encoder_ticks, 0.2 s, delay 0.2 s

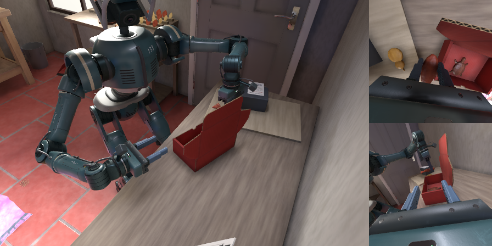R joints 33 43 -20 93 -47 73 -69, 472 -157 156, 2 100 -2, 100 -2 0, 55. L joints 92 47 -80 105 -94 97 -117, 477 202 117, 16 1 -99, 8 -100 0, 36. Torso joints 279. Base. Camera 947 -454 742, -57 49 -66, 64 77 2
2419,2541,1821,3105,1514,2877,1268,55,3095,2582,1138,3248,981,3146,712,36,279,0,0,2048

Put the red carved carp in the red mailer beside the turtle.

2419,2541,1821,3106,1513,2876,1268,55,3098,2406,1131,3149,969,3141,721,33,279,0,0,2048
